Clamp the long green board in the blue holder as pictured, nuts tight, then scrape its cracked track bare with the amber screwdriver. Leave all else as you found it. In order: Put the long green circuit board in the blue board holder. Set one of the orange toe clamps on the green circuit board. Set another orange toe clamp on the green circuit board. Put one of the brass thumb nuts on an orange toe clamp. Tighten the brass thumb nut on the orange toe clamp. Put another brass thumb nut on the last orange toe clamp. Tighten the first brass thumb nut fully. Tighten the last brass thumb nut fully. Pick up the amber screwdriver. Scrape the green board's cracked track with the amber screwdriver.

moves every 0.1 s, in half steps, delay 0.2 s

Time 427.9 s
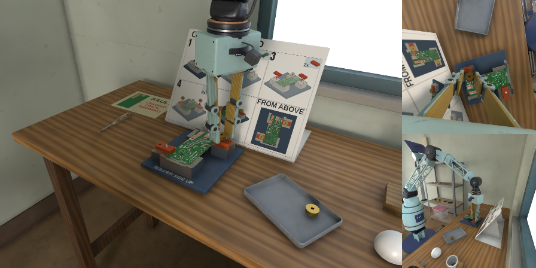C531 R514589405500600501420501440034e465448313

R500500500500420500500
R500500500500420500500
R500500500500420500500
R500500500500420500500
R500500500499420498500
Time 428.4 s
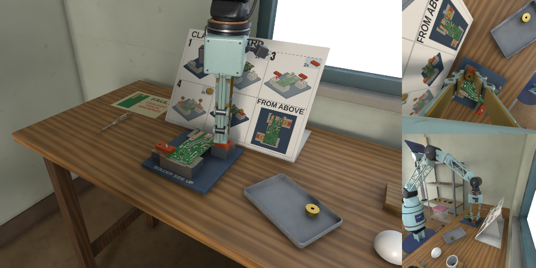C531 R514589405500600501485501401034e465448313

R500500500499420498500
R500500500500420500500
R500500500500420500500
R500500500500420500500
R500498500500420500500
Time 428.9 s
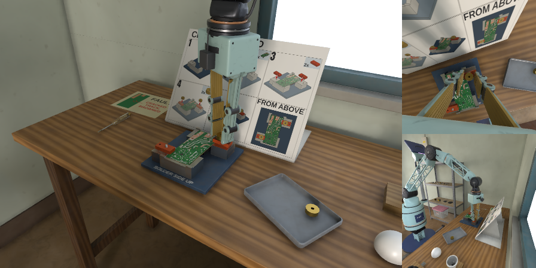C531 R514589405500600501559500419034e465448313

R500500500500420500500
R500502500500420500500
R500500500500420500500
R500500500500420500500
R500500500500420500500
